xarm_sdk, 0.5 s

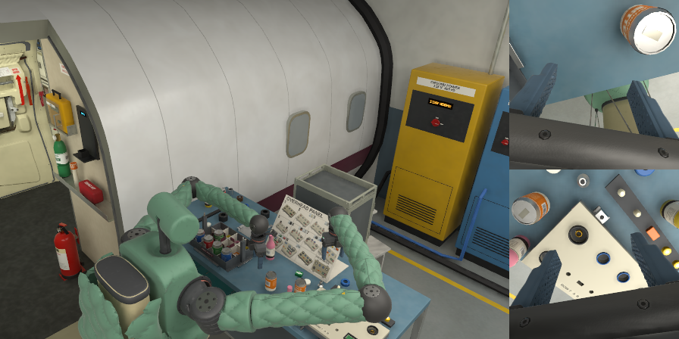R 738 -291 240, 0 1 -100, 87 -49 0, 76. L 559 1 134, 0 1 -100, -50 -87 -1, 76. Base. Camera -604 -1103 1447, 63 62 -46, 71 -70 3
right.set_servo_cartesian([737.8, -291.5, 240.0, -179.9, -0.3, 60.6])
right.set_gripper_position(588)
left.set_servo_cartesian([558.9, 1.5, 134.4, -179.7, 0.0, -29.7])
left.set_gripper_position(590)
base.move(0.0, 0.0, 0.0)

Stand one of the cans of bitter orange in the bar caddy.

right.set_servo_cartesian([737.8, -291.3, 239.8, -179.9, -0.3, 60.6])
left.set_servo_cartesian([565.9, -67.6, 132.4, -179.8, -0.2, -29.7])
base.move(0.1, 0.0, 0.0)
